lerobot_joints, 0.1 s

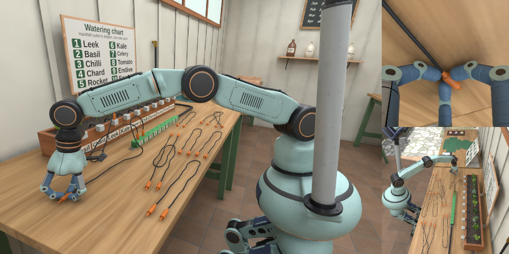R joints -35 57 44 -2 63 -82, 552 430 1, 7 14 -99, -46 88 9, 14, tips 0 -15 132, 14 8 133, -13 7 133. Torso joints 186. Base. Camera 60 762 418, 33 -88 -35, -93 -37 6
{"j1.pos": -35.4, "j2.pos": 57.2, "j3.pos": 43.6, "j4.pos": -2.2, "j5.pos": 62.6, "j6.pos": -81.8, "grip.pos": 10, "thumb_x.pos": 0.0, "thumb_y.pos": -15.0, "thumb_z.pos": 132.5, "index_x.pos": 13.5, "index_y.pos": 7.8, "index_z.pos": 132.9, "middle_x.pos": -12.8, "middle_y.pos": 6.7, "middle_z.pos": 133.2, "t1.pos": 185.7, "forward.pos": 0.0, "left.pos": 0.0, "turn_left.pos": 0.0}

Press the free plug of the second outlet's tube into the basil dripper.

{"j1.pos": -35.4, "j2.pos": 57.4, "j3.pos": 43.6, "j4.pos": -2.1, "j5.pos": 62.5, "j6.pos": -81.8, "grip.pos": 1, "thumb_x.pos": 0.0, "thumb_y.pos": -10.2, "thumb_z.pos": 129.4, "index_x.pos": 5.1, "index_y.pos": 2.8, "index_z.pos": 127.3, "middle_x.pos": -4.4, "middle_y.pos": 2.9, "middle_z.pos": 127.6, "t1.pos": 185.6, "forward.pos": 0.0, "left.pos": 0.0, "turn_left.pos": 0.0}
